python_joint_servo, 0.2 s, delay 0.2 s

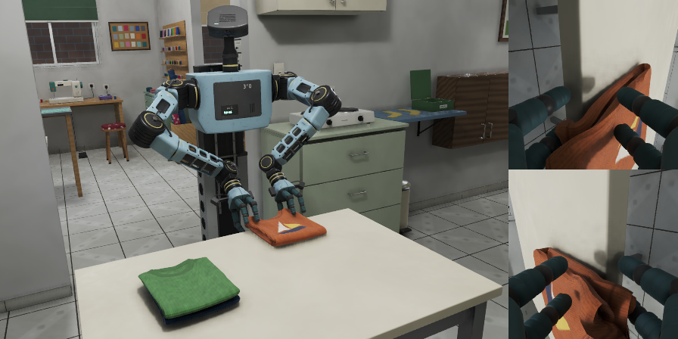R joints 74 39 -124 114 -4 -72 -63, 496 -139 17, 82 0 -57, -57 0 -82, 41, tips 19 -29 131, 19 28 131, -19 28 131, -19 -28 131. L joints 87 6 -136 103 -162 76 134, 495 29 15, 82 -1 -58, 58 0 82, 38, tips 19 27 131, 19 -27 131, -19 -28 131, -19 27 131. Torso joints 707. Base. Camera 1625 -630 548, -88 40 -27, 42 91 -4
right.servo_j([1.293, 0.677, -2.156, 1.994, -0.064, -1.252, -1.103])
right.gripper.move(0.041)
right.move_thumb(0.019, -0.029, 0.131)
right.move_index(0.019, 0.028, 0.131)
right.move_middle(-0.019, 0.028, 0.131)
right.move_ring(-0.019, -0.028, 0.131)
left.servo_j([1.512, 0.106, -2.371, 1.794, -2.832, 1.318, 2.338])
left.gripper.move(0.038)
left.move_thumb(0.019, 0.027, 0.131)
left.move_index(0.019, -0.027, 0.131)
left.move_middle(-0.019, -0.028, 0.131)
left.move_ring(-0.019, 0.027, 0.131)
torso.move(0.707)
base.move(0.000, 0.000, 0.000)

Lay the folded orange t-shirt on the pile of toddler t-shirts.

right.servo_j([1.305, 0.684, -2.151, 2.006, -0.052, -1.253, -1.114])
right.gripper.move(0.042)
right.move_index(0.019, 0.029, 0.131)
right.move_middle(-0.019, 0.029, 0.131)
right.move_ring(-0.019, -0.029, 0.131)
left.servo_j([1.532, 0.103, -2.372, 1.804, -2.815, 1.316, 2.339])
left.gripper.move(0.042)
left.move_thumb(0.019, 0.028, 0.131)
left.move_index(0.019, -0.029, 0.131)
left.move_middle(-0.019, -0.029, 0.131)
left.move_ring(-0.019, 0.029, 0.131)
torso.move(0.709)
